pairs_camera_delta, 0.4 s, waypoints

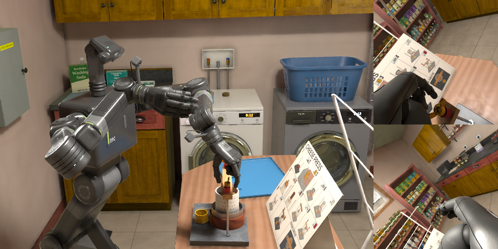R 12 -81 1322, 98 6 19, 17 28 -95, 96, tips 15 -12 123, 21 106 124, 4 106 125, -13 107 122, -28 104 102. L 134 190 1426, 3 95 32, -81 -16 56, 31, tips 15 -15 124, 15 -79 126, 7 -44 70, -10 -40 63, -22 -40 56. Base. Camera 874, -3 -95 -32

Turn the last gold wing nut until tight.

R: position x=+0 y=+0 z=+0 rotation rx=-0.1 ry=+0.0 rz=+0.0 | L: position x=+0 y=-2 z=-1 grip=+1 thumb thumb_x=+0 thumb_y=+1 thumb_z=+0 index index_x=+0 index_y=+0 index_z=+0 middle middle_x=+0 middle_y=+0 middle_z=+3 ring ring_x=+0 ring_y=+0 ring_z=+3 little little_x=+0 little_y=+0 little_z=+2
